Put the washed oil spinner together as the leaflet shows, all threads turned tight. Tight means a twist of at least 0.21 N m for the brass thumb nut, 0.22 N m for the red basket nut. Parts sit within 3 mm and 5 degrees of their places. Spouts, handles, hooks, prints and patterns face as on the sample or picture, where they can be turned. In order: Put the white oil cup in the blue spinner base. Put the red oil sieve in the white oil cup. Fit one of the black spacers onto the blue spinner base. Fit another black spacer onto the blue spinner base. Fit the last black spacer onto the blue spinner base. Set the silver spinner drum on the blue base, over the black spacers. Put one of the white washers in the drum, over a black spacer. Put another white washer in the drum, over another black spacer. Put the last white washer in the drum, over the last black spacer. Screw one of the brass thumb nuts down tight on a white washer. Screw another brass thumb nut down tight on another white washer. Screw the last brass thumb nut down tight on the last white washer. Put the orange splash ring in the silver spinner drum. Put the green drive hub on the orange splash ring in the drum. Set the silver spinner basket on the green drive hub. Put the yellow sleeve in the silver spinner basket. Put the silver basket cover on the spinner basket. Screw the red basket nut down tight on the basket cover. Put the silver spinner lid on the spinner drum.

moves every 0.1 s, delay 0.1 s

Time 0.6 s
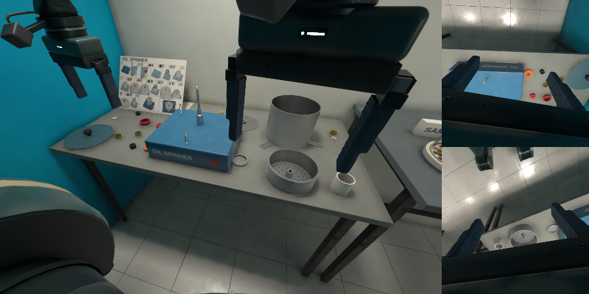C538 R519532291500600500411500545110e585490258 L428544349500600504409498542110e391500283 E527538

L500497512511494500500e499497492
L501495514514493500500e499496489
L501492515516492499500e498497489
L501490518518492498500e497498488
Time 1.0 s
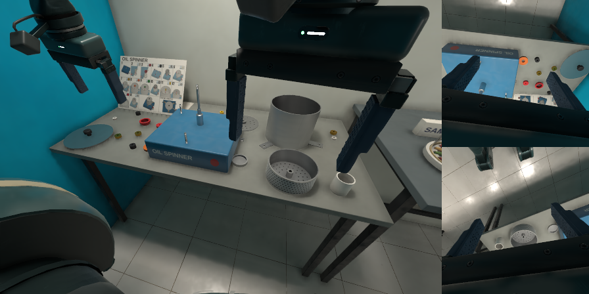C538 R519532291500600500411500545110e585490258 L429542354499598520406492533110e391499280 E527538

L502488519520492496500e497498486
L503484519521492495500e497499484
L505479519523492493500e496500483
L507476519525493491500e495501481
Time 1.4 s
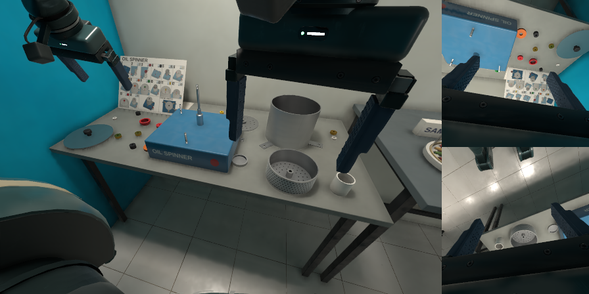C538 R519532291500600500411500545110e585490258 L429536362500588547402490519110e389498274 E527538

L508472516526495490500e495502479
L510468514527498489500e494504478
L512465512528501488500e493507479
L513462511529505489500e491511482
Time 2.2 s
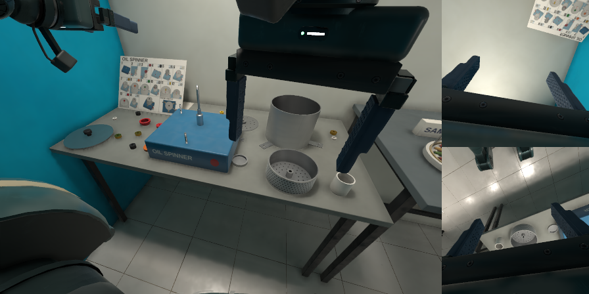C538 R519532291500600500411500545110e585490258 L440505373530518594405496531110e382508260 E527538

L523468494533521511500e489528507
L527475486533521513500e490528509
L530482480534521516500
L534491475534521519500
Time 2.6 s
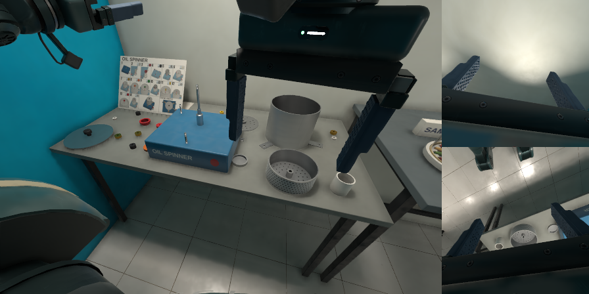C538 R519532291500600500411500545110e585490258 L449495369554487583419465547110e379517262 E527538

L536499473535520522500e495528518
L536508471535519524500e498524520
L536517471535518525500e500523523
L536525470535518525500e502522525
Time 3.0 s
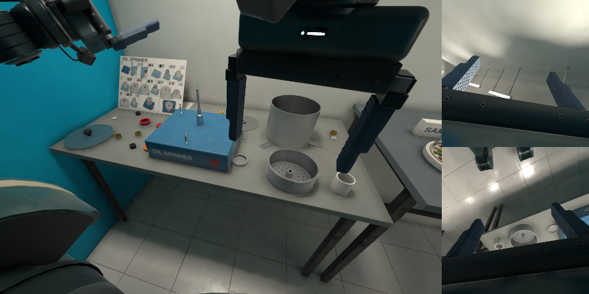C538 R519532291500600500411500545110e585490258 L466497356584475547457416533110e376530271 E527538

L536533470535519526500e504520527
L533540471535519527500e506515527
L529546474534519527500e507512527
L524551477532519527500e508509526
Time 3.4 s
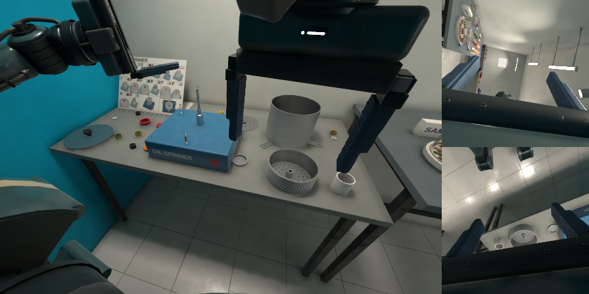C538 R519532291500600500411500545110e585490258 L479511345598492517492400498110e378536279 E527538

L519553481531519527500e508507525
L513554486530518527500e509504524
L507553491528518527500e510502523
L501551496526517527500e511500522
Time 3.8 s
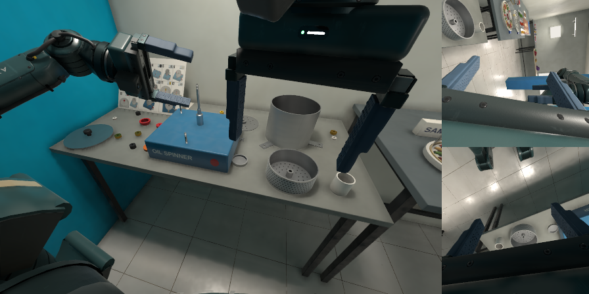C538 R519532291500600500411500545110e585490258 L486536337594534492525418448110e382539292 E527538

L495548500524517527500
L491542505522515526500
L488537509520514525500e511498518
Re501499501 L485532511518513523500e510494515
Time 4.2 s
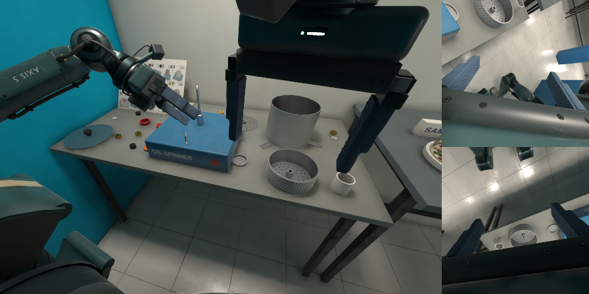C538 R519532291500600500411500545110e585490258 L483552338575565489534448421110e386539298 E527538

Re501501501 L484526513516511522500e509492512
L483520514515510521500e509493511
L483516514513509519500e508495510
L484512513511507517500e507494508
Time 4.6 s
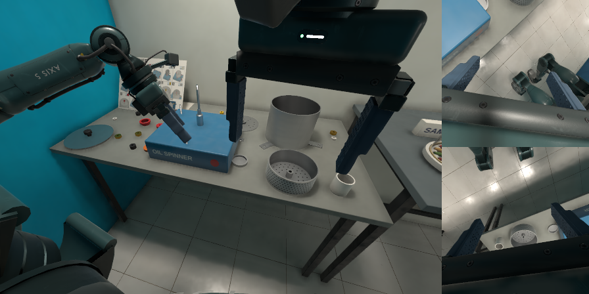C538 R519532291500600500411500545110e585490258 L475563344546588497530481406110e390536305 E527538

L486508512509505515500
L488505510507504512500
L490504509505504510500
L492502507504503507500
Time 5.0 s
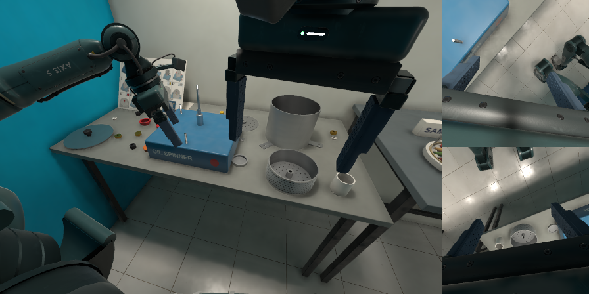C538 R519532291500600500411500545110e585490258 L470566348531595503526495403110e392535307 E527538

L495501504503501505500
hold
hold
L500500500
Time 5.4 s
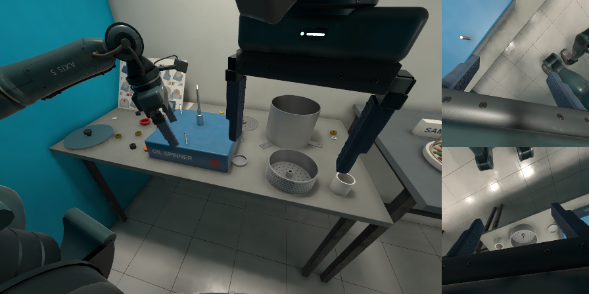C538 R519532291500600500411500545110e585490258 L468566350525597506524500403110e393534309 E527538

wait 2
B501501500
B503504501
B507508503
B511512505
B515516506
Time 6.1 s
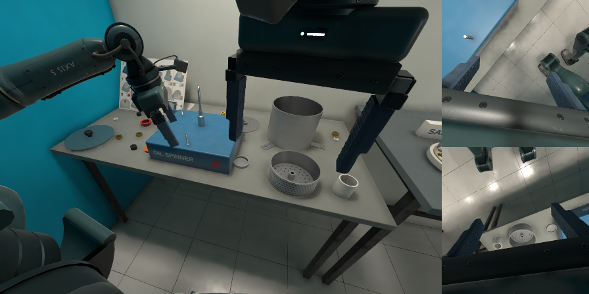C538 R519532291500600500411500545110e585490257 L468566350525597506524500403110e394534308 E527538

L500500501 B519520507
B522523509
B525527510
B527530511
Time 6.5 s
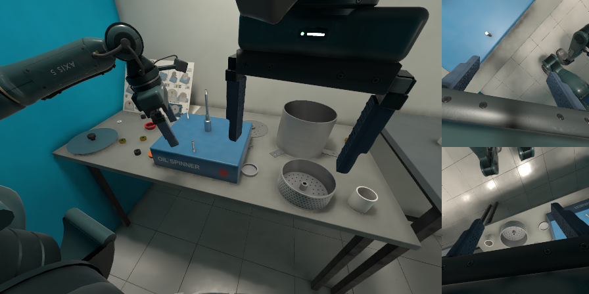C538 R519532291500600500411500545110e586490256 L468566350525597506524500403110e394534307 E527538

B529533512
B531535513
B534536514
B535538515
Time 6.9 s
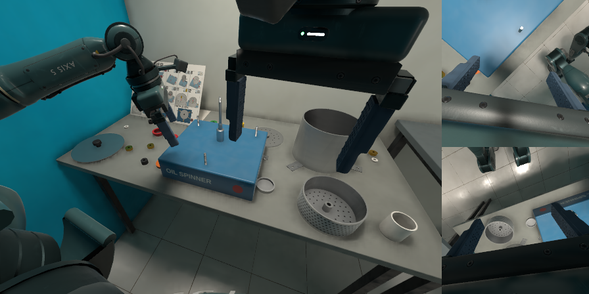C538 R519532291500600500411500545110e586490255 L468566350525597506524500403110e395534307 E527538

B536539515
B536540515
B536540515
B536540515
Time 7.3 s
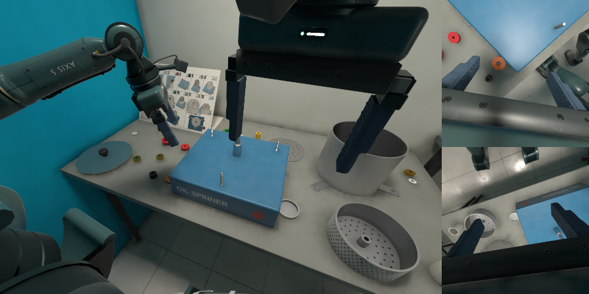C538 R519532291500600500411500545110e586490255 L468566350525597506524500403110e395534306 E527538

B535539514
B534537514
B533536513
B531533513
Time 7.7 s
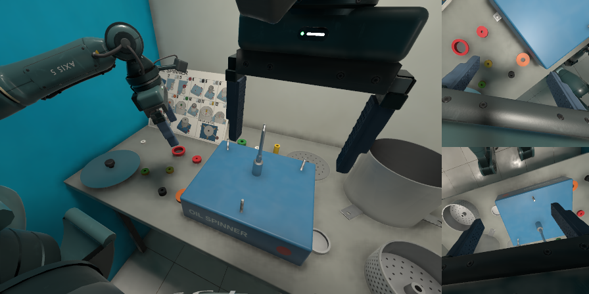C538 R519532291500600500411500545110e585490258 L468566350525597506524500403110e393534308 E527538

B528531512
B526528511
B523525509
B520522508
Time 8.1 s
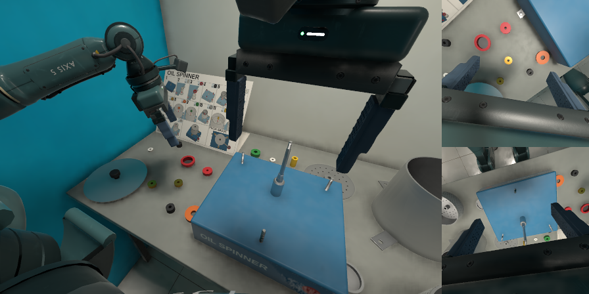C538 R519532291500600500411500545110e585490258 L468566350525597506524500403110e393534308 E527538

B516518507
B513514505
B509510503
B505506502
